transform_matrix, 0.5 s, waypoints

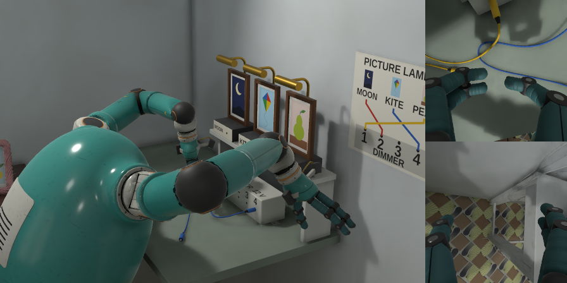R 422 -452 194, 47 -31 -83, 6 -93 38, 126, tips 0 -75 146, 12 74 147, -12 74 147. L 401 131 94, 15 -3 -99, -44 -89 -4, 22, tips 0 20 129, 12 -19 131, -12 -19 131. Base. Camera -393 -1298 822, 48 81 -34, 86 -52 0
right matrix: 0.881 0.055 0.470 0.422 0.222 -0.925 -0.308 -0.452 0.418 0.376 -0.827 0.194; gripper: 0.126; thumb: 0.000 -0.075 0.146; index: 0.012 0.074 0.147; middle: -0.012 0.074 0.147
left matrix: 0.883 -0.445 0.148 0.401 -0.445 -0.895 -0.033 0.131 0.147 -0.036 -0.989 0.094; gripper: 0.022; thumb: 0.000 0.020 0.129; index: 0.012 -0.019 0.131; middle: -0.012 -0.019 0.131
base: 0.000 0.000 0.000

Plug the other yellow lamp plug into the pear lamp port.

right matrix: 0.881 0.055 0.470 0.422 0.222 -0.925 -0.308 -0.452 0.417 0.376 -0.827 0.193
left matrix: 0.511 -0.847 0.146 0.387 -0.854 -0.520 -0.027 0.178 0.099 -0.111 -0.989 0.102; gripper: 0.023; thumb: 0.000 0.021 0.129; index: 0.012 -0.020 0.130; middle: -0.012 -0.020 0.131
